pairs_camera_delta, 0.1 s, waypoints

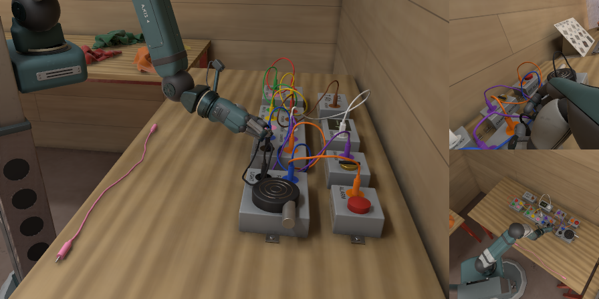R 102 -43 929, 86 33 39, 22 45 -87, 11, tips 18 29 107, 17 65 108, 6 44 74. Base. Camera 481, 0 -89 -46

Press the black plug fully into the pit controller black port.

position x=+5 y=+7 z=+2 rotation rx=+0.0 ry=+0.1 rz=+0.1 grip=-7 thumb thumb_x=+0 thumb_y=+5 thumb_z=+0 index index_x=+1 index_y=-5 index_z=+0 middle middle_x=+0 middle_y=+0 middle_z=+0 | base forward=+0 left=+0 turn_left=+0.0
